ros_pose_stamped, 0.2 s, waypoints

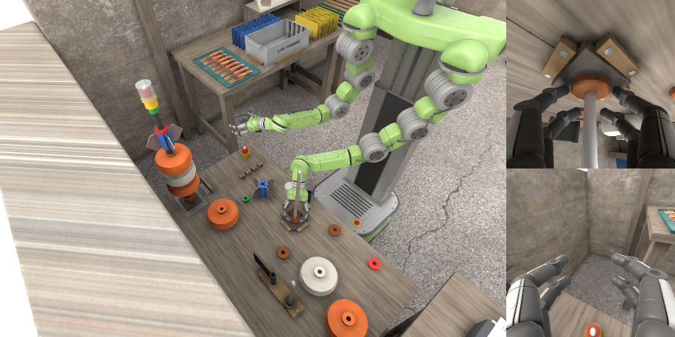R 506 -510 242, 42 -85 -31, -90 -44 -1, 62, tips 18 -39 146, 18 39 146, -18 39 147, -18 -39 147. L 570 8 42, 45 38 -81, -64 77 1, 63, tips 18 39 147, 18 -39 147, -18 -22 144, -18 23 144. Base. Camera 1093 457 1235, -36 -52 -77, -78 62 -6
right_pose: {position: {x: 0.5056, y: -0.5101, z: 0.2421}, orientation: {x: 0.686, y: -0.427, z: 0.502, w: 0.309}}
right_gripper: {position: 0.0615}
right_thumb: {thumb_x: 0.0184, thumb_y: -0.0389, thumb_z: 0.1463}
right_index: {index_x: 0.0184, index_y: 0.0386, index_z: 0.1463}
right_middle: {middle_x: -0.0184, middle_y: 0.0391, middle_z: 0.1467}
right_ring: {ring_x: -0.0184, ring_y: -0.0390, ring_z: 0.1467}
left_pose: {position: {x: 0.5704, y: 0.0084, z: 0.0421}, orientation: {x: -0.323, y: 0.894, z: 0.109, w: 0.291}}
left_gripper: {position: 0.0626}
left_thumb: {thumb_x: 0.0185, thumb_y: 0.0392, thumb_z: 0.1470}
left_index: {index_x: 0.0184, index_y: -0.0394, index_z: 0.1468}
left_middle: {middle_x: -0.0184, middle_y: -0.0223, middle_z: 0.1441}
left_ring: {ring_x: -0.0184, ring_y: 0.0229, ring_z: 0.1441}
base: {forward: 0.0000, left: 0.0000, turn_left: 0.000}

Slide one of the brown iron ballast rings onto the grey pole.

right_pose: {position: {x: 0.5057, y: -0.5099, z: 0.2422}, orientation: {x: 0.685, y: -0.427, z: 0.502, w: 0.309}}
right_gripper: {position: 0.0618}
right_thumb: {thumb_x: 0.0184, thumb_y: -0.0386, thumb_z: 0.1463}
right_index: {index_x: 0.0184, index_y: 0.0390, index_z: 0.1463}
right_middle: {middle_x: -0.0184, middle_y: 0.0389, middle_z: 0.1467}
right_ring: {ring_x: -0.0184, ring_y: -0.0400, ring_z: 0.1467}
left_pose: {position: {x: 0.5592, y: -0.0013, z: 0.0508}, orientation: {x: -0.322, y: 0.894, z: 0.110, w: 0.291}}
left_gripper: {position: 0.0838}
left_thumb: {thumb_x: 0.0185, thumb_y: 0.0448, thumb_z: 0.1465}
left_index: {index_x: 0.0184, index_y: -0.0549, index_z: 0.1458}
left_middle: {middle_x: -0.0184, middle_y: -0.0427, middle_z: 0.1466}
left_ring: {ring_x: -0.0184, ring_y: 0.0422, ring_z: 0.1466}
base: {forward: -0.0001, left: 0.0000, turn_left: 0.000}
